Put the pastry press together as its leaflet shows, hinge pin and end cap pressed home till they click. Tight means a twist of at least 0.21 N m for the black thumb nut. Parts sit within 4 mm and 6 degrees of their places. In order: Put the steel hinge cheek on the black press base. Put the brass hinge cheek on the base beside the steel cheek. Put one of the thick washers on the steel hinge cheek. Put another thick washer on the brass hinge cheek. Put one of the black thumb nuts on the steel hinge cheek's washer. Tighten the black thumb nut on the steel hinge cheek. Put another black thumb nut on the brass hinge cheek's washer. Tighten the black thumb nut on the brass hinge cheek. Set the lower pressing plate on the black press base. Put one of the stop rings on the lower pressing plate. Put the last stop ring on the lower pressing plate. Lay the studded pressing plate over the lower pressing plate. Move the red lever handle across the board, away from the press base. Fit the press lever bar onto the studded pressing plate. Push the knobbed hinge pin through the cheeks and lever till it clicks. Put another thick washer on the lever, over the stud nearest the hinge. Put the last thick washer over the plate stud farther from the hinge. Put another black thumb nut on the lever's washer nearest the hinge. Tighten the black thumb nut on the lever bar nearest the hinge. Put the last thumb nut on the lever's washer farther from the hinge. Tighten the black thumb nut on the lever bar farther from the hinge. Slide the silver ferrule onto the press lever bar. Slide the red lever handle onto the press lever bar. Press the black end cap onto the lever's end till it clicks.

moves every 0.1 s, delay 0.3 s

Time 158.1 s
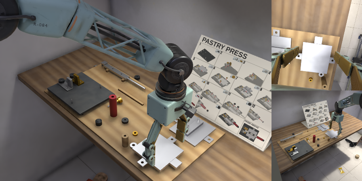C537 R525693429500600500428500430140e426553393

R500513500
R500512500
R500508500
hold
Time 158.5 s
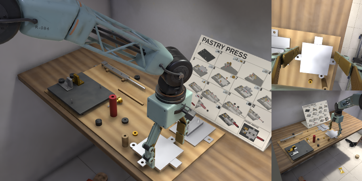C537 R524696429500600500428500430140e427554393

hold
R500500500500500500460
R500500500500500500460
R500500500500500500460
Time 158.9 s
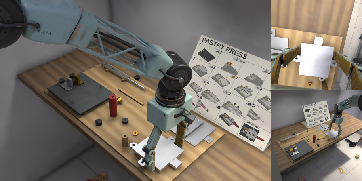C537 R525699429500600500428500430140e428557394

R500500500500500500460
R500500500500500500460
R500501500500500500490
R500501500500500500490
R500501500500500500490
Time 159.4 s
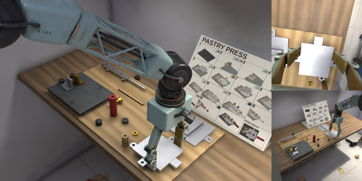C537 R525699429500600500429500430124e428557394

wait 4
R500492500
R500483501
R500475500
R500472500501500501500
R497467503
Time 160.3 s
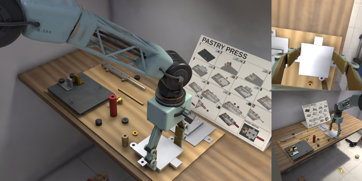C537 R525697429500600499428500430123e427556394

R493462508
R484462518
R475468527
R467478536
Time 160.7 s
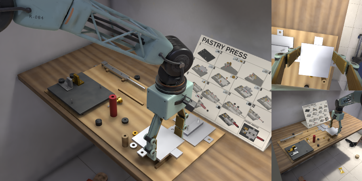C537 R524685430500600500429500430123e425549393

R462487541
R460494543
R460497543
R460498542
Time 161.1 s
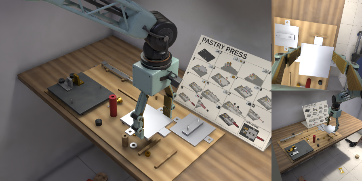C537 R512673442501600500428501430123e416536398

R461498542
R461498543
R460499543
R460498543
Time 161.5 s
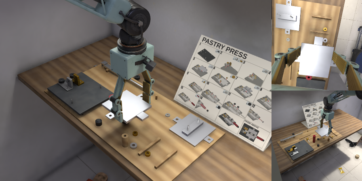C537 R495673461501600499428500430123e406529409

R461497542
R461498542
R460500542
R461503542
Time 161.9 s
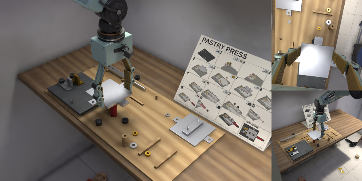C537 R477673480501600499428500430123e397526420

R464508540
R470518532501499501500
R478526523
R489528512
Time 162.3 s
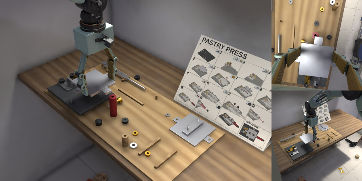C537 R462673496501600499428500430123e387525431

R496526504
R500520500
R500512499
hold
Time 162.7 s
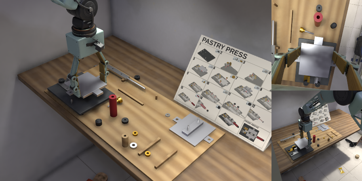C537 R452684507501600498429499430123e384530440

R500500500
hold
hold
R500499500
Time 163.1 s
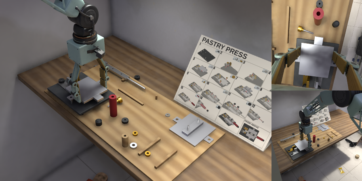C537 R452690507500600500429500430123e385534441

R500500500
R500501500
R500501500
R500502500
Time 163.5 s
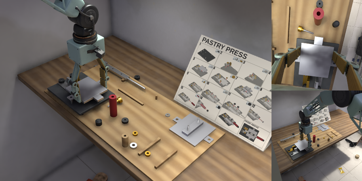C537 R452690507500600500429500430123e385534441

R500503500
R500505500
R499505499
R500507500
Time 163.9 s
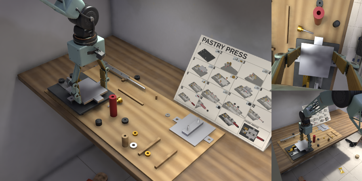C537 R452692507500600500429500430123e386535441

R500508500
R500506500
R500503500
hold
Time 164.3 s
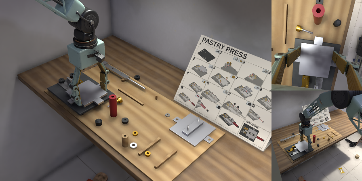C537 R452695507500600500429500430123e386536442

hold
R500501500500500500510
R500501500499500500509
hold
hold
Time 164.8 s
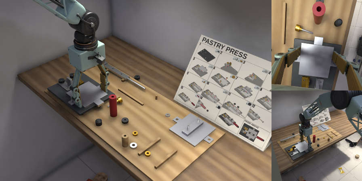C537 R452697507500600500429500430123e387538442

hold
hold
hold
hold
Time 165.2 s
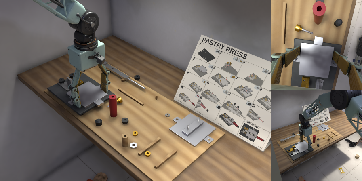C537 R452697507500600499429499430133e387538443

R500490500
R500480500
R499475500
R500476499500501500460
R503470497500503500460
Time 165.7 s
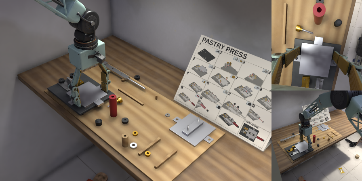C537 R452694507500600499429500430133e387537442

R507463492500506500460
R516463482500514501460
R525469472500523501460
R535479462500531501460
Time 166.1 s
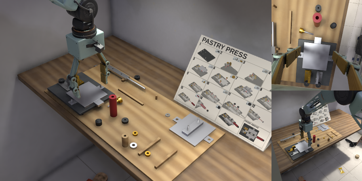C537 R453682506501600500427501432121e384530439

R539489457500535501460
R541497455500537501462
R541499455500537500500
R541502455499536499500
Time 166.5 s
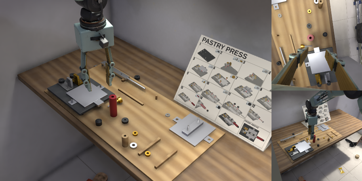C537 R465670492500600500407500464064e387523430

R540506455499536500500
R539514457499535500500
R536522461499531499500
R526530472499523498500
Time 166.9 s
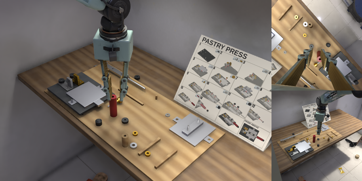C537 R483670473499600501402499520033e397524418

R516535483499514498500
R507535492499507498500
R502533498
R500523501
